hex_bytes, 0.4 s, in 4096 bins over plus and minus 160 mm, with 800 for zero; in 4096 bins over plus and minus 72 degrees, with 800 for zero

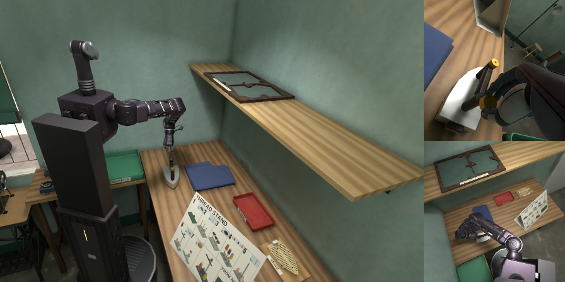R -199 875 1286, 0 100 0, 7 0 -100, 18, tips 13 23 104, 20 54 105, 6 54 105, -9 36 47, -18 35 43. Base. Camera 1048, 4 51 86, 100 -8 0

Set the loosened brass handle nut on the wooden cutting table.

7CF70E9267FE7FBC4EF66800800800800800800800800800800800800800800800800800800
